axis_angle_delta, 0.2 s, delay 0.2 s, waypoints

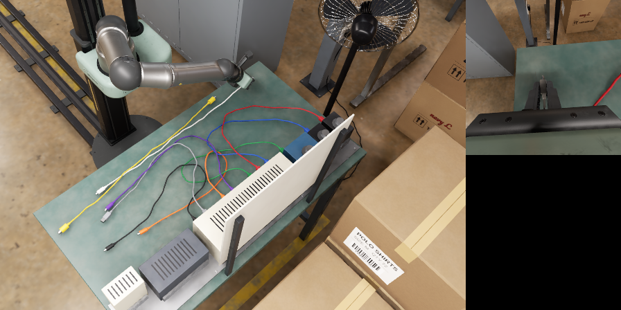R 440 327 947, -1 67 -74, 100 1 0, 11. Camera 1180 -584 2336, -33 39 -86, 68 73 7

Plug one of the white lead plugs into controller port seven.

position: 4.4 -4.1 8.0; rotation: 0.04 -0.02 -1.00 10.9; gripper: 0.0
